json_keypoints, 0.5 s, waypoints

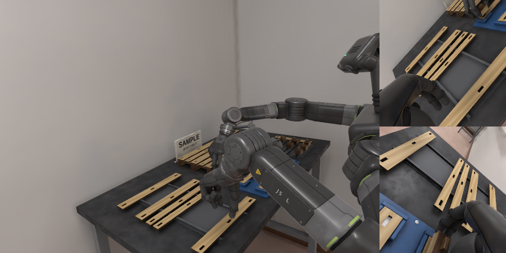R 557 134 52, 0 0 -100, 0 100 0, 31, tips 15 23 124, 24 69 125, 6 69 125, -10 42 56, -22 42 51. L 336 452 128, 0 0 -100, -96 29 0, 41, tips 15 -19 125, 24 -75 126, 6 -75 126, -10 -40 66, -21 -39 60. Base. Camera 14 907 502, 65 -71 -27, -75 -66 -8
{"right": {"points": [556.8, 134.4, 171.9, 557.2, 109.0, 52.0, 557.0, 159.7, 51.9], "thumb": [15.1, 23.4, 124.0], "index": [23.9, 69.1, 125.3], "middle": [6.2, 69.1, 125.2], "ring": [-10.3, 42.1, 55.8], "little": [-21.9, 41.7, 50.8]}, "left": {"points": [335.7, 452.6, 248.1, 306.6, 461.3, 128.1, 365.0, 443.7, 128.1], "thumb": [14.8, -18.8, 124.6], "index": [24.1, -74.7, 125.6], "middle": [6.3, -75.0, 125.7], "ring": [-9.6, -39.9, 66.4], "little": [-21.0, -38.7, 59.9]}, "base": [0.0, 0.0, 0.000]}

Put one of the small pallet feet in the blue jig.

{"right": {"points": [556.5, 132.0, 164.3, 557.3, 115.2, 44.1, 557.2, 151.3, 44.5], "thumb": [17.2, 42.1, 119.3], "index": [22.7, 58.5, 122.6], "middle": [5.5, 59.6, 122.0], "ring": [-10.5, 42.4, 55.7], "little": [-21.5, 41.7, 50.7]}, "left": {"points": [335.7, 452.9, 247.9, 306.4, 461.5, 127.9, 365.1, 443.8, 128.0], "thumb": [14.9, -18.6, 124.6], "index": [24.0, -75.1, 125.6], "middle": [6.3, -75.3, 125.7], "ring": [-9.7, -39.9, 66.0], "little": [-20.7, -38.6, 59.9]}, "base": [-0.1, 0.0, 0.000]}
